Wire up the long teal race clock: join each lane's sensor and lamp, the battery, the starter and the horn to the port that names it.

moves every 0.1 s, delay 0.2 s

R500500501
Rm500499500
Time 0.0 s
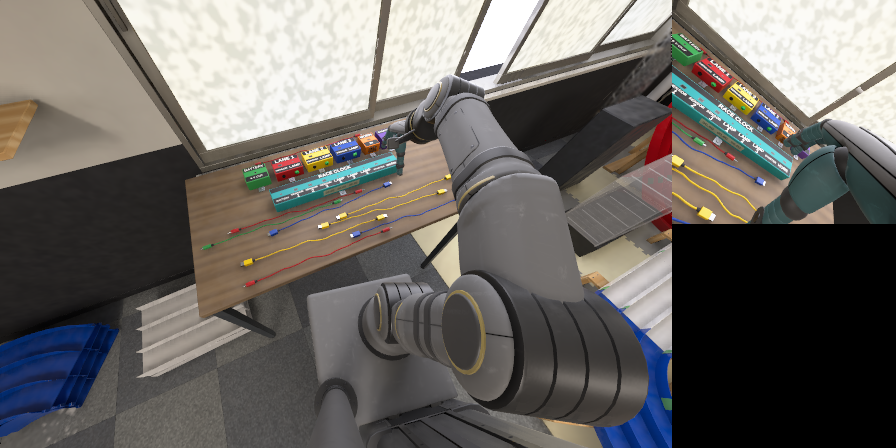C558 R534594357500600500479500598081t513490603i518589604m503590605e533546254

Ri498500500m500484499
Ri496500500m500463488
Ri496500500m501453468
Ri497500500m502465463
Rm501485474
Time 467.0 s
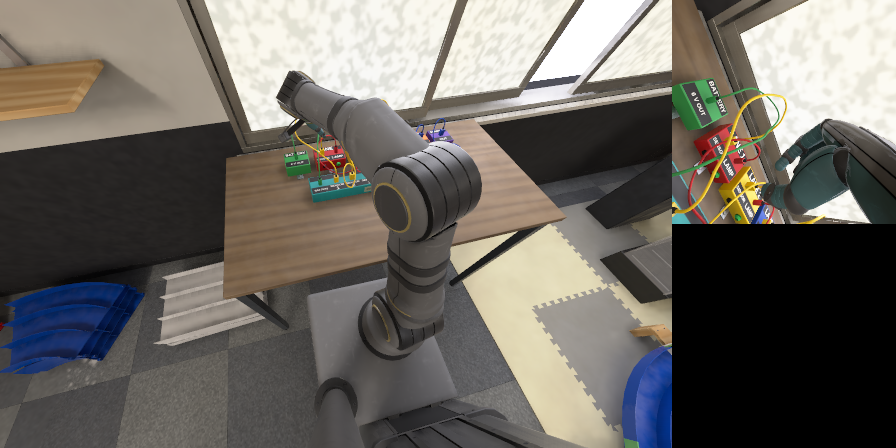C558 R491599392540590519468494595009t513524604i513554604m505536562e522548292

R526512556498504502500
R525516549498503502500
R522523537499502502500
R520528526e507520523
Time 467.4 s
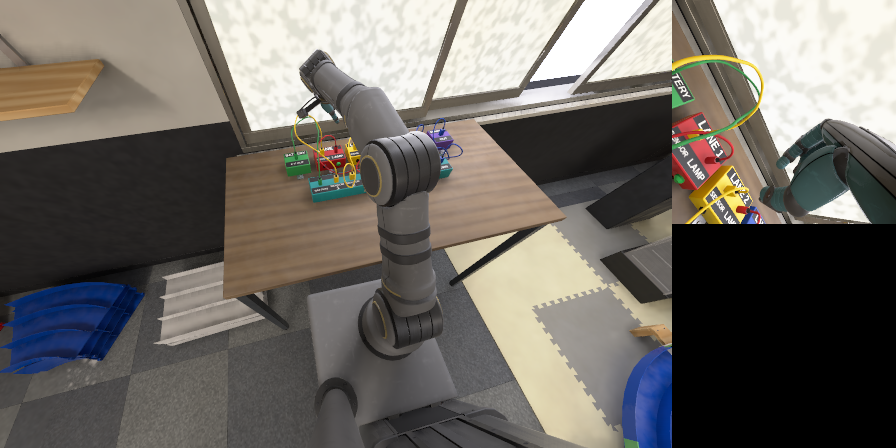C558 R500602412539591512474498597014t512521604i513558605m505537562e521557309

R517534516500501501500e508512513
R516537510
R515538506
R514537504
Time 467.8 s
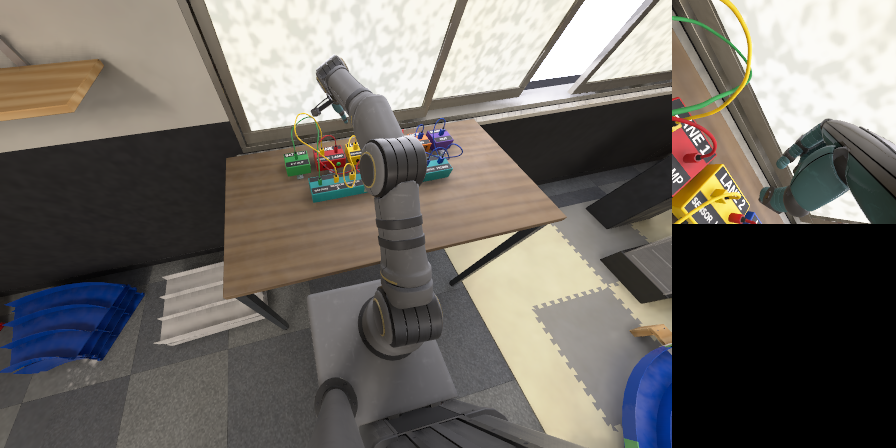C558 R507611423537592510476499597015t512520604i513558605m505537562e522565318

R513535503
R512532503
R511528503
R511524503
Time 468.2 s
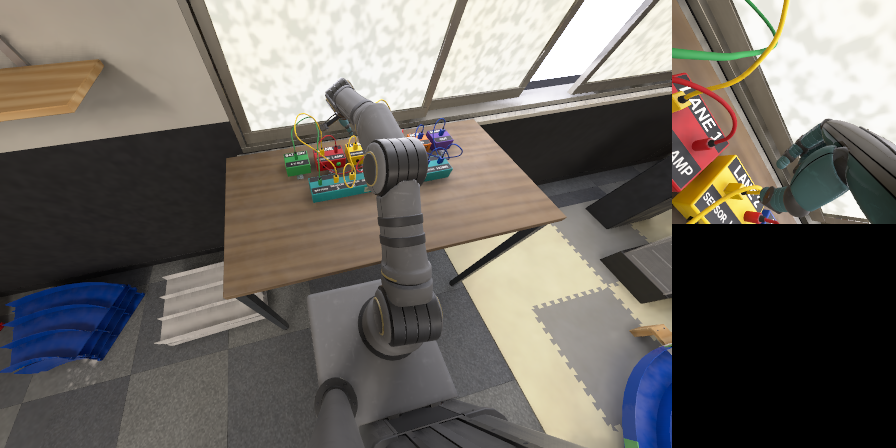C558 R512624424537592510477499597015t512520604i513558605m505537562e524567320

R510522503
R508520502
R507517502
R507515501
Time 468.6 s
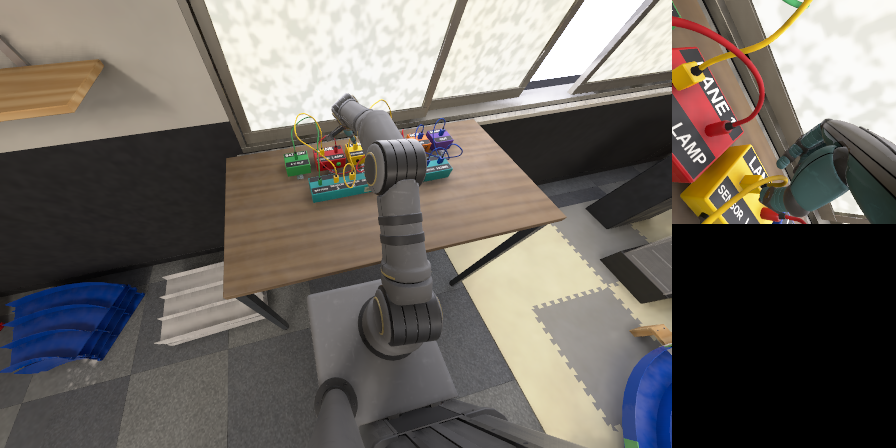C558 R515633425537592510477499597015t512520604i513558605m505537562e524569322

R506513501m500500501
R505511501
R503507501
hold
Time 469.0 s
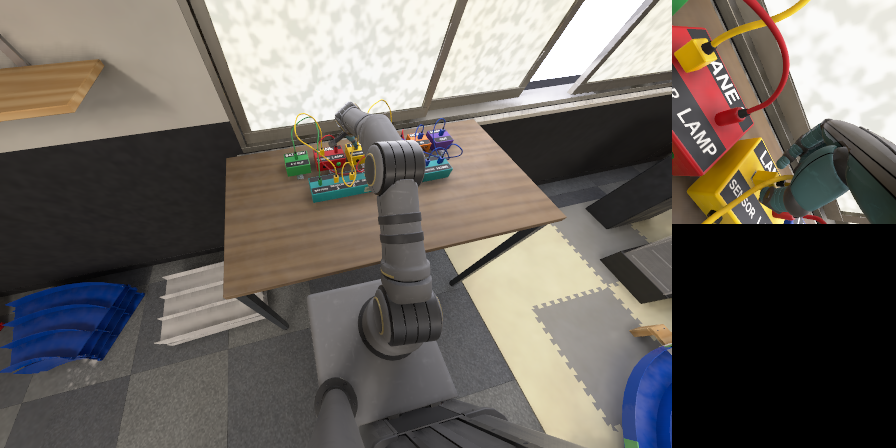C558 R517638426537592510477499597015t512520604i513558605m505536561e525571323

Rm500500502
hold
Rm499500503
Rt500503500i500498500m499500502
R503502500t500505500i500495500m500500501
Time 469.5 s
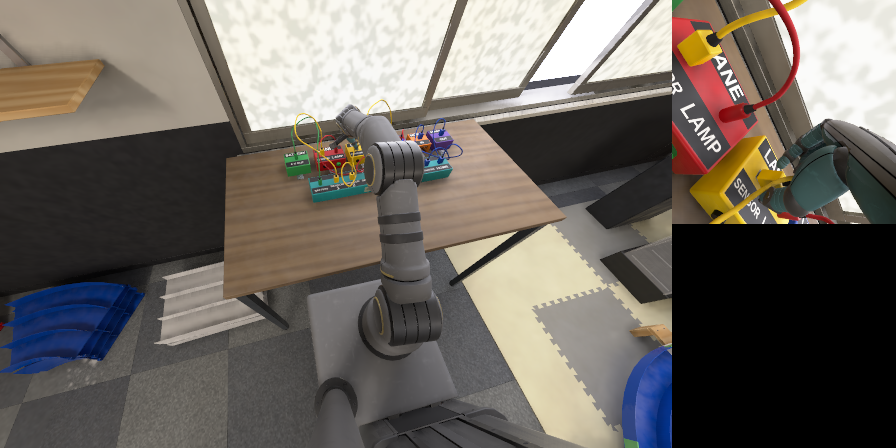C558 R518640426537592510477499597015t512520605i513558605m505536562e525572324

R504502500t500505500
Rt500505500i500495500
Rt500505500i500495500
Rt500505500i500495500
Rt500505500i500495500
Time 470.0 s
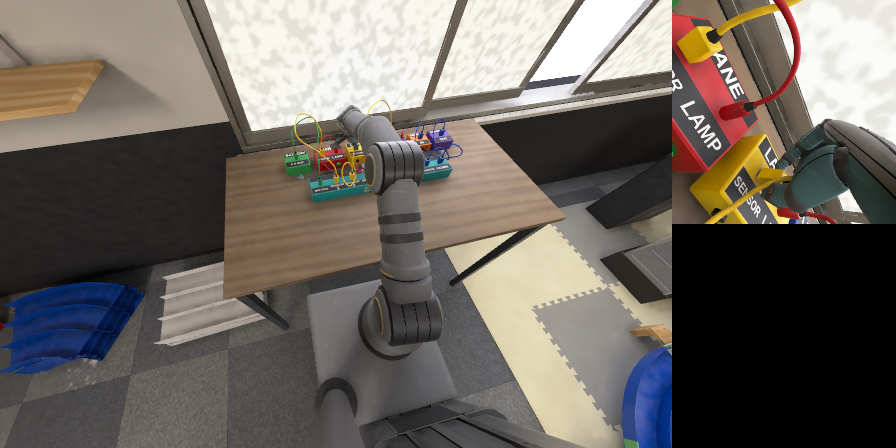C558 R518640426537592510477499597008t512525605i513554605m505536561e525572324

Rt500502499i500498499
Rt501508498i501492498m500500501
Rt501514495i502486495m500500498
R502501500t502517494i503483494
Ri503484494m500500497
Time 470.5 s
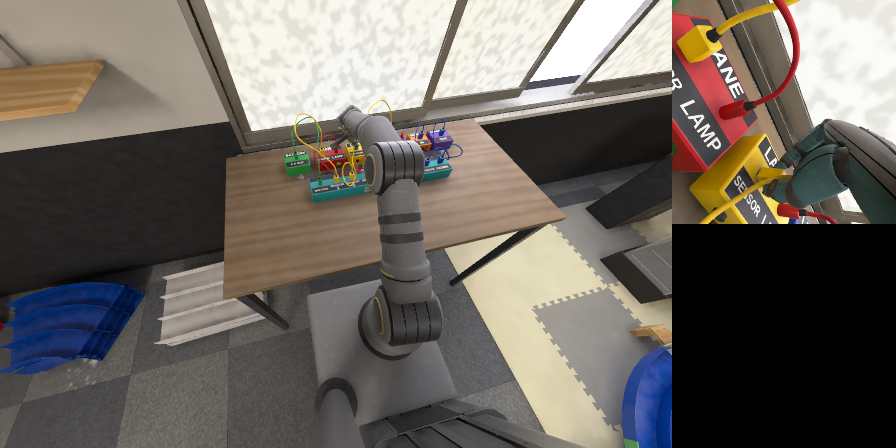C558 R518640426537592510477499597002t512528605i513550606m506536561e525572324

Rm500500497
hold
Rm500500498
hold
Rt502519493i503481492m500500498
Rt503529486i505471484m500501498
R502501499t505535480i508466478
R502502499i508466478m500501498
R502504499t505535480
R502506499500500500500
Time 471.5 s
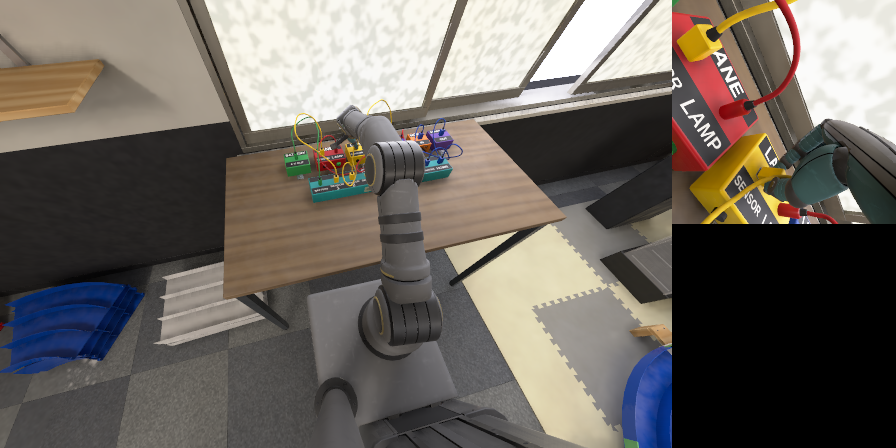C558 R518640426537592510477499597001t513530604i513549605m506538554e525571324

R502508499
R502510498500500500500
R502511498
R502513498
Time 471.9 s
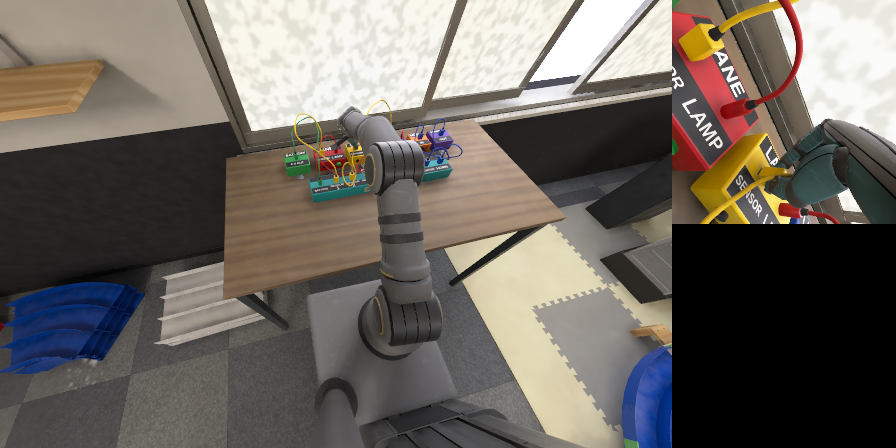C558 R518641426537592511476498597001t512530604i513549605m506538553e525571324

R503514498
R503514499
hold
hold
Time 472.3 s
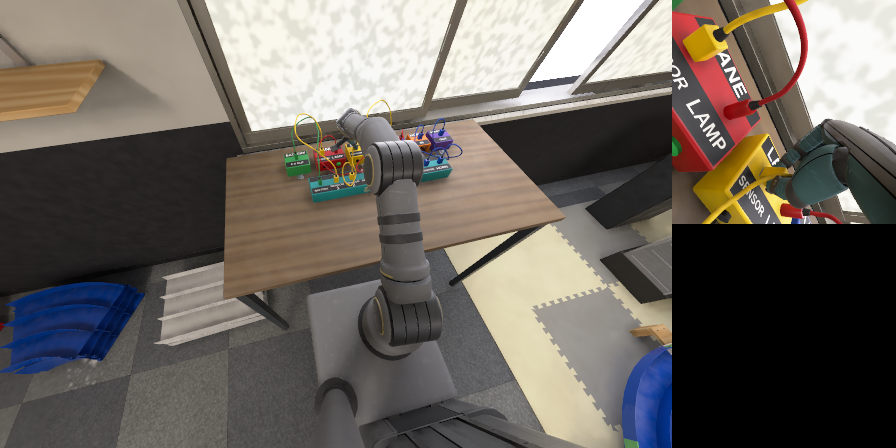C558 R518641426537592512476497597000t511531604i513550606m506538553e524571324

R504513499
hold
hold
R503508501t506533481
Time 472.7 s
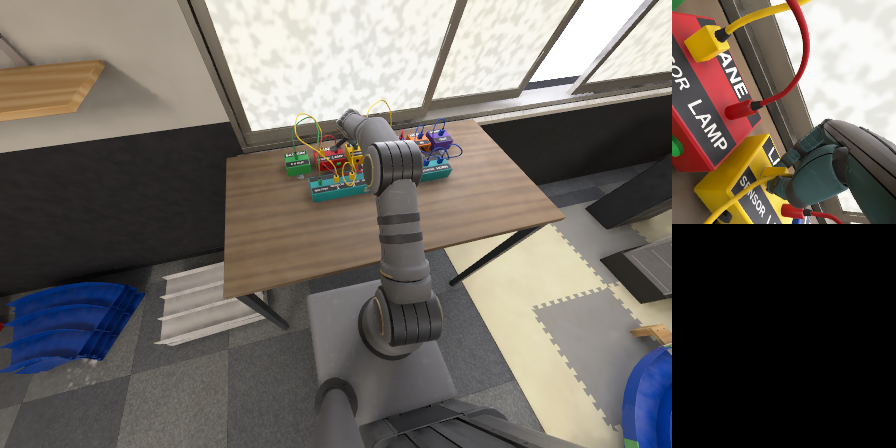C558 R518641426537592512476497597000t511532604i513550606m506538553e524571324

R501503502t505526488i506472485m500499502
R501502502t503506497i502491496m500499503
R501501501t502491501i500507500m499499508
R501498501t501489501i499509500m499499505
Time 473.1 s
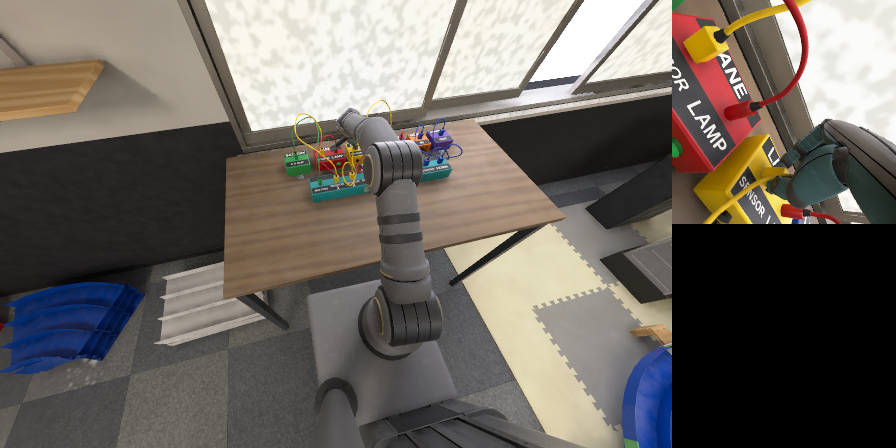C558 R518641426537592511476497597000t511531604i513550606m506538553e524571324

R499494500t501489501i499510500m500500505
R498488500t501492500i500505500m500500504
R496484499t500498500i500501500m500500505
R494479499t500501500m500500506
